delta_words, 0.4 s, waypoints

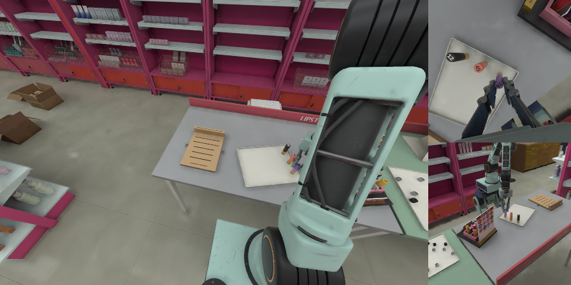R 390 587 344, 1 100 0, 74 0 -67, 19. Base. Camera 673, 0 77 63, 100 0 0

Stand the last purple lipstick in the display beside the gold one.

R right 20 up 70 near 6 tipaway 0 close 19
